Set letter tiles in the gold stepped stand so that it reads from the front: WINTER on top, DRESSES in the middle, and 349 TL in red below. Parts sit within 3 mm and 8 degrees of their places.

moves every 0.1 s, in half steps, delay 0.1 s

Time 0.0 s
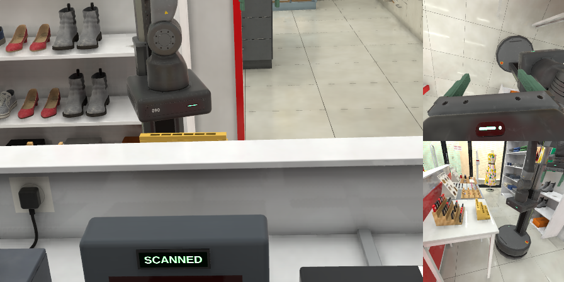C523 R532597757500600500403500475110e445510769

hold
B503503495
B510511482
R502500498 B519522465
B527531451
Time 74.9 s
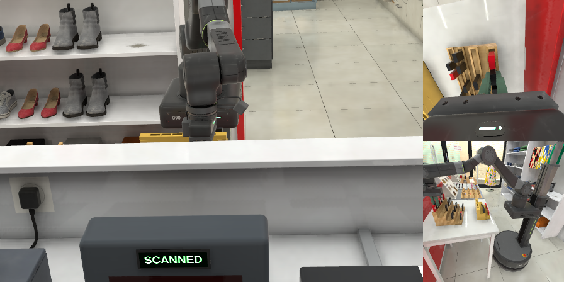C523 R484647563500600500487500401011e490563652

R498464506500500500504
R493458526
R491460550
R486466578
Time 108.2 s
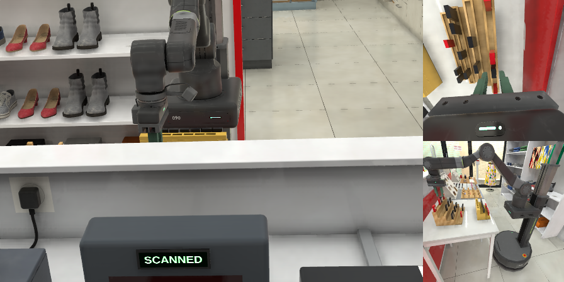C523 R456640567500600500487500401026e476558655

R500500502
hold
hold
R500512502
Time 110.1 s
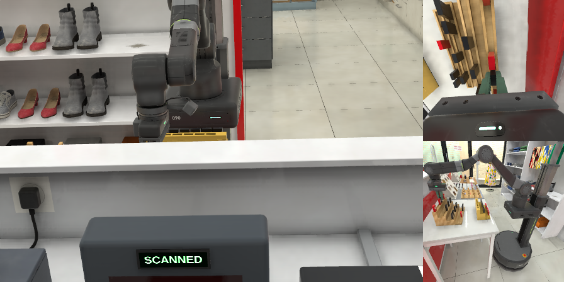C523 R456647566500600500487500401011e476561653

R511456530500498500500
R523460555
R532466579
R538476595
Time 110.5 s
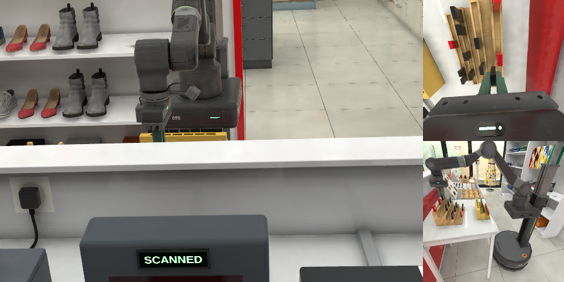C523 R459639572500600500487500401011e477552659

R542486601500498500500
R542492603
R542494603502498500500
R542496601502498500500
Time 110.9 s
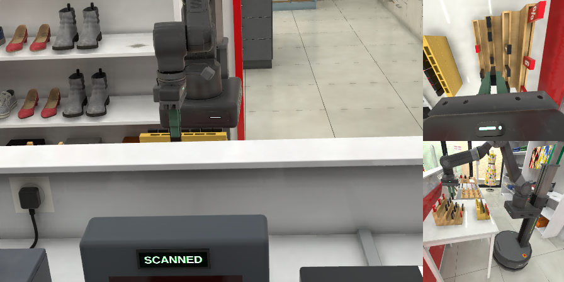C523 R468636593500600499488499401011e482535675

R542500601
R542502603502498498500
R542504603
R540508601500498500500
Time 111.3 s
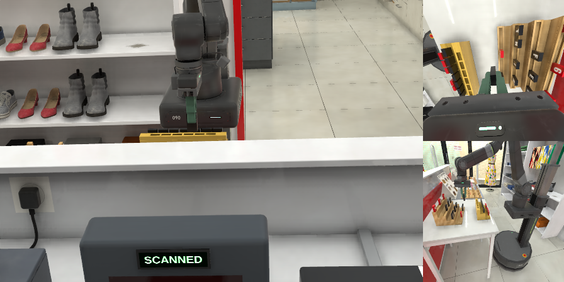C523 R477636615500600500490500401011e485525691

R538510593
R532514581
R521524554
R511534528
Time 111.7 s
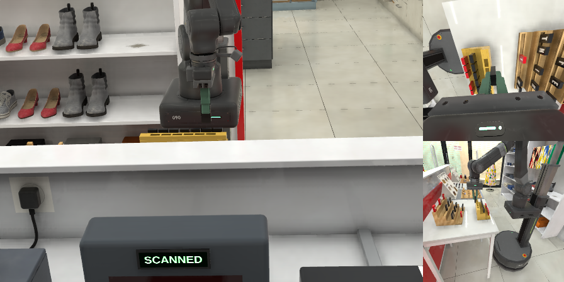C523 R485639634500600499491499400011e488518703

R504534510
R500528504
R500514502
R500504502
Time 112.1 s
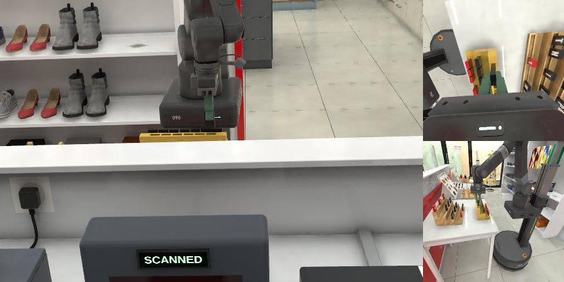C523 R487646638500600500491500400011e489520701

hold
hold
R498506502
R498512502
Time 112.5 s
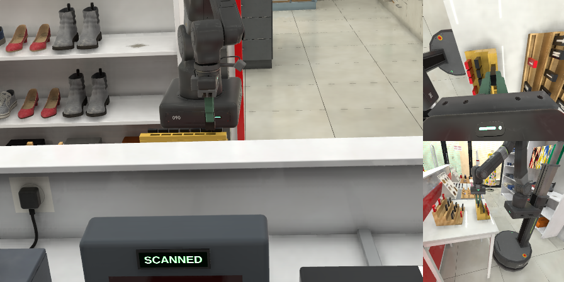C523 R487646638500600500491500400011e490520701

R500514500
R500514500
R500516502
R498516502
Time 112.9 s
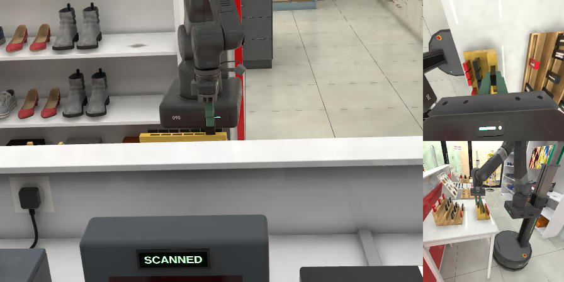C523 R487650637500600500491500400011e490521698

R498512502
R498504502
hold
hold
R498500502500500500515
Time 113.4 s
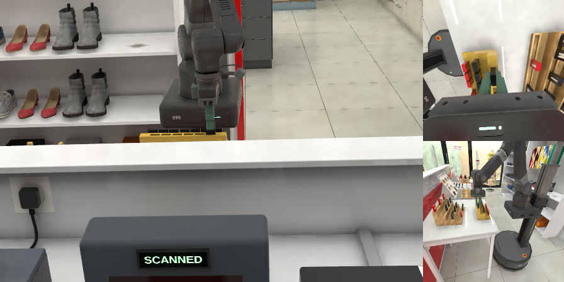C523 R487652638500600500491500400011e490522697

hold
hold
R498498502
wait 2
R500488502
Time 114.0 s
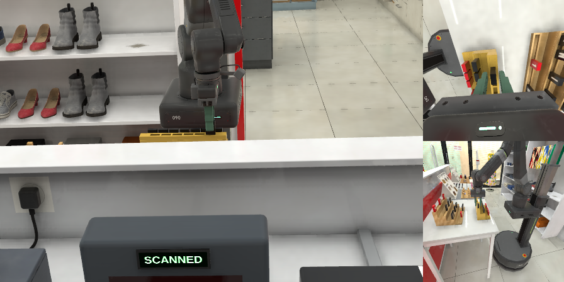C523 R487652638500600500491500400026e490522697

R500470502
R500444500
R498418498
R494406492
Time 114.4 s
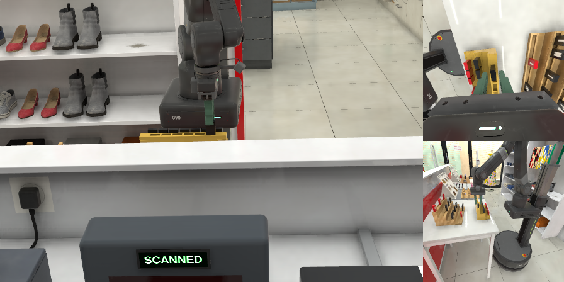C523 R487646637500600500491500400026e489520701

R490410482
R485434462500502500500
R477466441
R472502425502502500500
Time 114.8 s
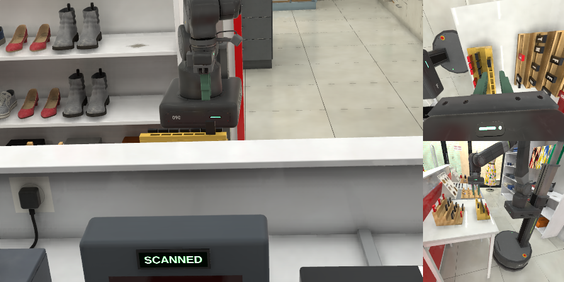C523 R485628633500600499490499400026e487516709

R468528415
R466546411500502500500
R466554413
R468558417498502500500
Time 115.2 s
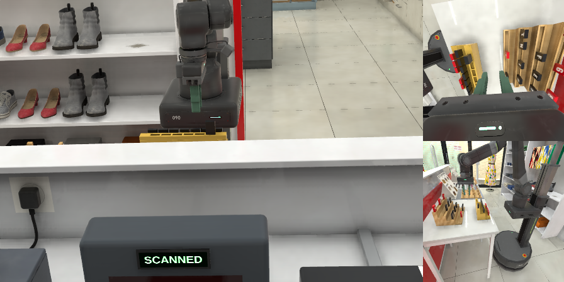C523 R478632615500600501489501401026e485523693

R470562419
R472564425498502500500
R473564433
R481560454
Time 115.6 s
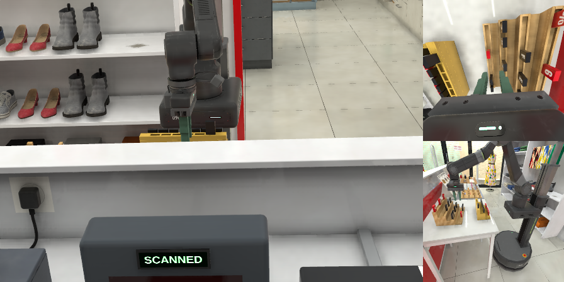C523 R471645597501600501488501401026e483536674

R490552478
R498534496
hold
hold
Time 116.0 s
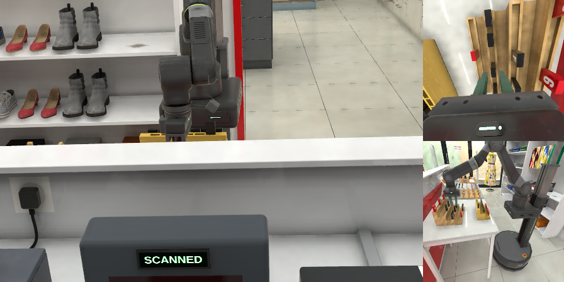C523 R469657591501600500487501401026e482544666

hold
R500514502
R500528502
R500534500
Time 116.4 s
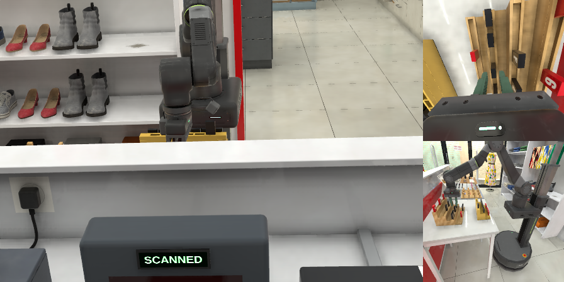C523 R469658591500600500487500401026e482545665

R500530502
R500518502
hold
hold
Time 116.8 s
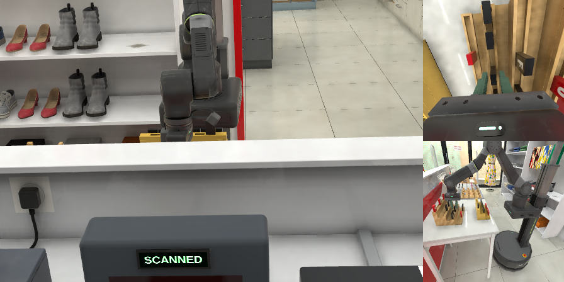C523 R469664591500600500487500401026e482548662

R500498502500500502481
hold
R500500502
hold
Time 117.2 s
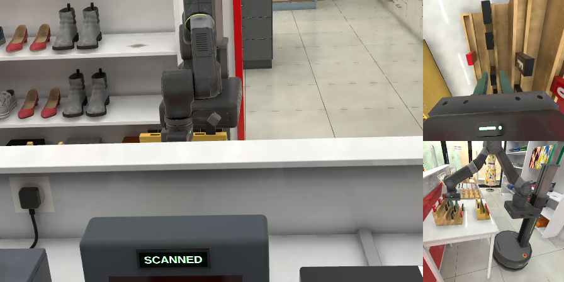C523 R469664591500600500487500401026e483548662

hold
hold
R500494502
R500480504
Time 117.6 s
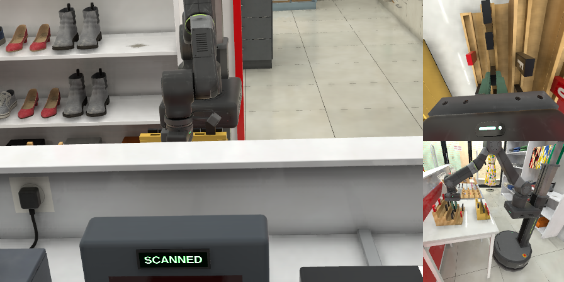C523 R469664591500600500487500401011e483548662

R502462510500500500504
R507450534
R513446560
R516444582500498500500
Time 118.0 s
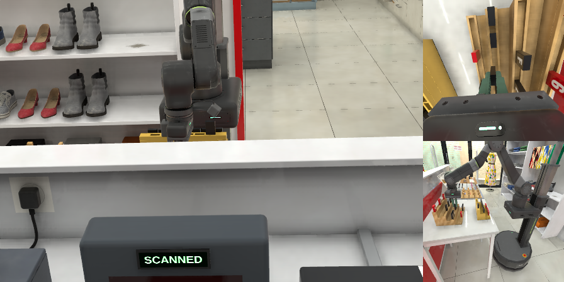C523 R469658594500600500487500401011e483543667

R518444592
R520446598500498500500
R520450598
R522452601502496498500
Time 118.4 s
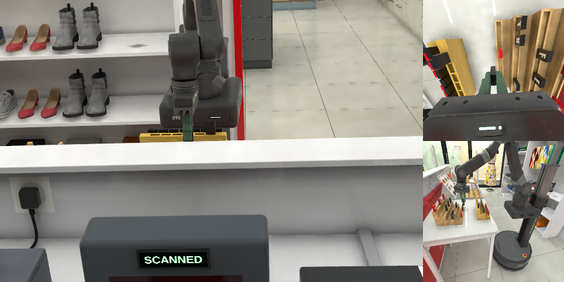C523 R474646613499600499488499401011e484529684

R520458598
R518472586500498500500
R514492568
R509518542
